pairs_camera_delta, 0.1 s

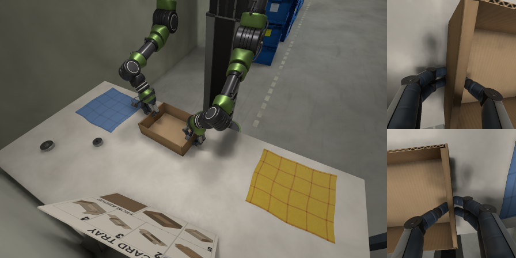R -212 -76 903, 1 65 76, -84 -41 37, 4, tips 0 -11 143, 12 10 145, -12 10 145. L -6 50 842, -15 57 81, -82 -53 22, 15, tips 0 17 144, 12 -16 144, -12 -15 144. Base. Camera 693, -2 -66 -76

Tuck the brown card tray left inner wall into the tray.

R: position x=+1 y=+1 z=+1 rotation rx=+0.0 ry=+0.1 rz=-0.1 grip=-4 thumb thumb_x=+0 thumb_y=+17 thumb_z=-8 index index_x=+0 index_y=-17 index_z=-9 middle middle_x=+0 middle_y=-16 middle_z=-8 | L: position x=+1 y=+1 z=+1 rotation rx=+3.0 ry=-3.3 rz=+2.8 grip=-15 thumb thumb_x=+0 thumb_y=-16 thumb_z=-6 index index_x=+0 index_y=+15 index_z=-6 middle middle_x=+0 middle_y=+14 middle_z=-5 | base forward=+0 left=+0 turn_left=+0.0
